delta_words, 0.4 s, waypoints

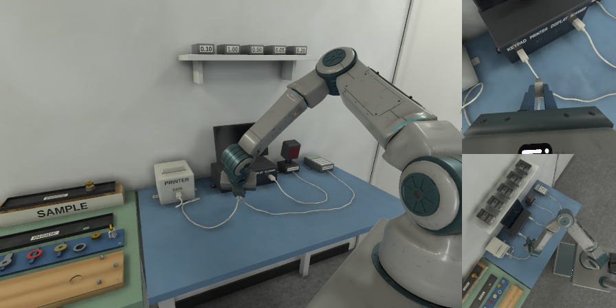R 30 441 757, 6 82 58, 100 -1 -10, 17. Camera 503, 0 36 93, 100 0 0

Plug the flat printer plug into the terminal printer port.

R right 41 down 12 away 63 ccw 27 close 17
